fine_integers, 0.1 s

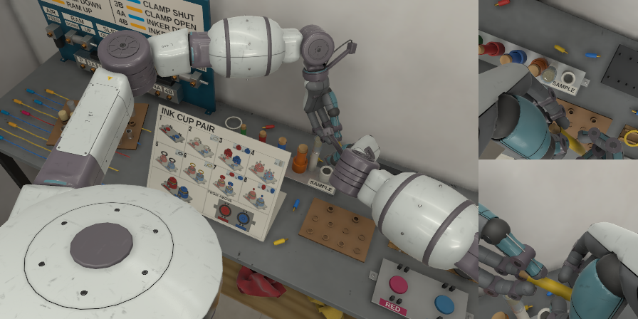R 747 -82 221, 29 50 -82, 87 -49 1, 12, tips 24 35 133, 26 80 135, 9 54 84. L 764 -47 258, -41 -75 -52, -22 -47 85, 4, tips 22 -47 153, 34 -72 154, 8 -70 153. Base. Camera 40 -209 1059, 51 33 -80, 55 -84 1
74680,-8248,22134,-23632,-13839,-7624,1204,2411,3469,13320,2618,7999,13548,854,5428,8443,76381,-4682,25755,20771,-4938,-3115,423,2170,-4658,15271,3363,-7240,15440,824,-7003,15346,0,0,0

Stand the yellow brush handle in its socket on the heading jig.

74569,-8415,22434,-23631,-13840,-7624,1136,2412,3636,13318,2610,8035,13546,854,5428,9142,76357,-4704,25740,20769,-4940,-3116,0,2356,-6427,14640,3165,-6241,15073,802,-6351,15047,-4,-1,0
